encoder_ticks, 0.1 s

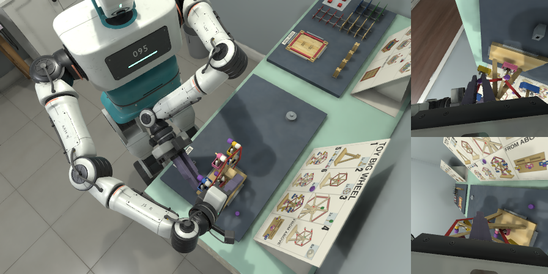R joints 74 14 -64 43 -58 83 8, 570 28 186, -22 84 -50, 12 -48 -87, 0. L joints 98 -11 -121 106 -146 95 -16, 493 -71 142, 91 -1 -42, -23 84 -50, 14. Torso joints 362. Base. Camera 744 -178 972, -39 24 -89, 60 80 -5
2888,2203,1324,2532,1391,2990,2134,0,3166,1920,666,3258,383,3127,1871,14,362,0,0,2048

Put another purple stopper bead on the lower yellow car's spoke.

2888,2203,1324,2532,1391,2990,2134,0,3168,1925,664,3254,380,3117,1867,0,362,0,0,2048
